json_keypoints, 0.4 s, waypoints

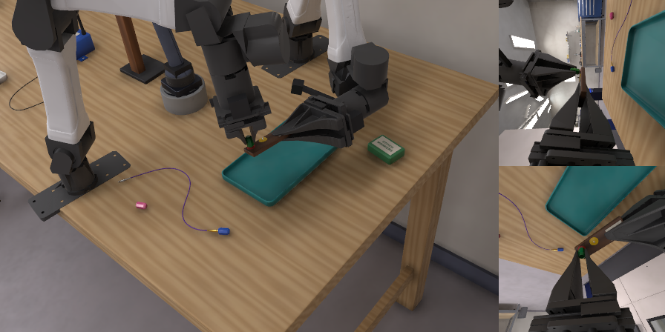R 327 -70 934, 24 -1 -97, 49 87 11, 11. L 341 -14 912, -7 -100 -2, 24 0 -97, 7. Camera 902 -471 1533, -60 41 -69, 64 76 -10
{"right": {"points": [298.4, -69.6, 1051.0, 319.0, -84.1, 932.6, 334.3, -56.9, 936.1]}, "left": {"points": [348.7, 105.7, 914.0, 343.9, -14.1, 899.0, 337.4, -14.0, 925.3]}}

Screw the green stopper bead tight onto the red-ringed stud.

{"right": {"points": [297.8, -69.5, 1050.9, 312.8, -76.0, 931.1, 340.3, -65.5, 937.7]}, "left": {"points": [348.7, 105.5, 913.0, 343.5, -14.3, 902.3, 339.0, -14.2, 921.7]}}
